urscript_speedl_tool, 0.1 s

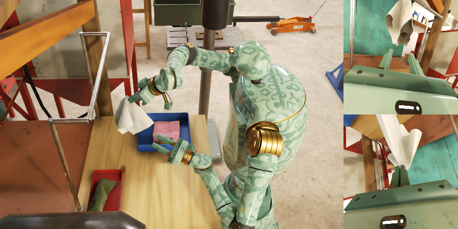R -150 818 1008, -71 65 26, -34 1 -94, 2. L -60 1016 975, -89 -32 33, 34 1 94, 42. Base. Camera 1235, 0 66 75, 100 0 0

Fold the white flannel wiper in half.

speedl(in_tool([-0.042, -0.002, -0.028, -0.07, 0.01, -0.06]), a=5) # right
rq_move(255) # right
speedl(in_tool([0.024, 0.008, 0.025, 0.11, 0.21, 0.00]), a=5) # left
rq_move(164) # left
set_base([0.000, 0.000, 0.00])
